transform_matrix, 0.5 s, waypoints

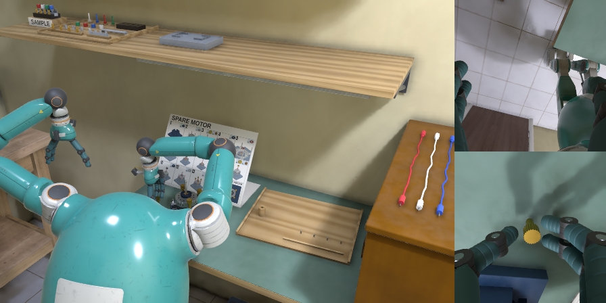R 460 81 885, 8 -6 -99, 100 0 8, 24, tips 0 -22 145, 12 20 146, -12 20 146. L 320 341 1095, 0 0 -100, 0 -100 0, 126, tips 0 75 145, 12 -74 147, -12 -74 147. Camera -834 -500 1815, 86 20 -46, 22 -98 0
right matrix: 0.006 0.996 0.084 0.460 0.998 -0.001 -0.058 0.081 -0.058 0.084 -0.995 0.885; gripper: 0.024; thumb: 0.000 -0.022 0.145; index: 0.012 0.020 0.146; middle: -0.012 0.020 0.146
left matrix: 1.000 0.000 0.000 0.320 0.000 -1.000 0.000 0.341 0.000 0.000 -1.000 1.095; gripper: 0.126; thumb: 0.000 0.075 0.145; index: 0.012 -0.074 0.147; middle: -0.012 -0.074 0.147

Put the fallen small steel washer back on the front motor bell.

right matrix: 0.005 0.996 0.083 0.460 0.998 0.000 -0.060 0.081 -0.060 0.084 -0.995 0.899; gripper: 0.028; thumb: 0.000 -0.023 0.145; index: 0.012 0.022 0.146; middle: -0.012 0.021 0.146
